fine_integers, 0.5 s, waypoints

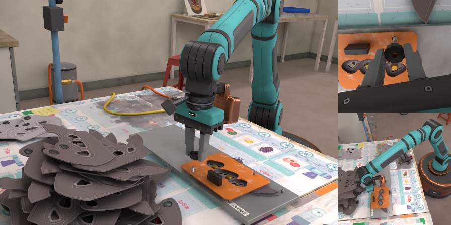R 920 111 72, -1 0 -100, -17 -98 0, 29. Base. Camera 1594 471 464, -78 -51 -36, -56 83 4
91971,11140,7223,31271,-2744,-93,2875,0,0,0

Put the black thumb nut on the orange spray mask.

92483,10905,6071,31252,-2732,-47,38,13,-22,-2
